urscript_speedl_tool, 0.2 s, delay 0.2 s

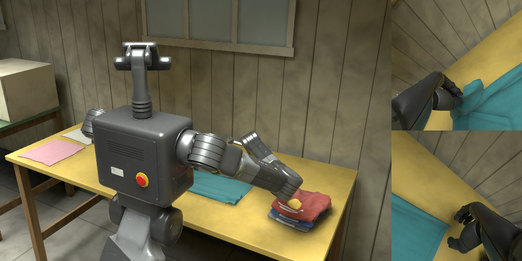R 255 833 1470, 0 100 0, 51 0 86, 44, tips 15 17 124, 21 76 125, 4 77 125, -13 77 121, -28 78 109. L -32 801 1613, 11 98 18, -50 21 -84, 0, tips 16 -40 125, 22 -53 126, 5 -51 127, -13 -47 122, -28 -49 109. Base. Camera 905, -1 39 92, 100 2 0

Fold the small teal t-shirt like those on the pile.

speedl(in_tool([0.000, 0.000, 0.000, 0.00, 0.00, 0.00]), a=5) # right
rq_move(137) # right
set_thumb([0.000, 0.000, 0.000]) # right
set_index([0.000, 0.000, 0.000]) # right
set_middle([0.000, 0.000, 0.000]) # right
set_ring([0.000, 0.000, 0.000]) # right
set_little([0.000, 0.000, 0.000]) # right
speedl(in_tool([-0.001, 0.083, -0.012, 0.14, -0.01, 0.00]), a=5) # left
rq_move(254) # left
set_thumb([0.000, 0.000, 0.000]) # left
set_index([0.000, 0.000, 0.000]) # left
set_middle([0.000, 0.000, 0.000]) # left
set_ring([0.000, 0.000, 0.000]) # left
set_little([0.000, 0.000, 0.000]) # left
set_base([0.000, 0.000, 0.00])
